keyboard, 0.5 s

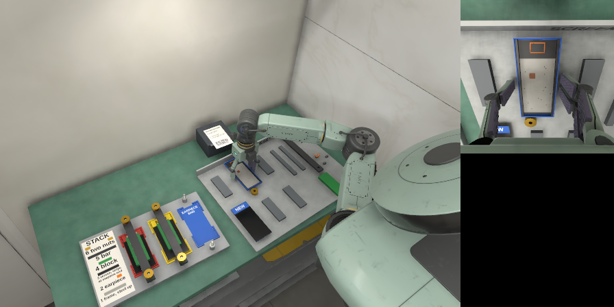R 89 987 830, 0 100 0, 83 0 56, 82. Base. Camera 1021, 3 73 68, 100 -4 0

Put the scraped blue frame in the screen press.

> f1 x13
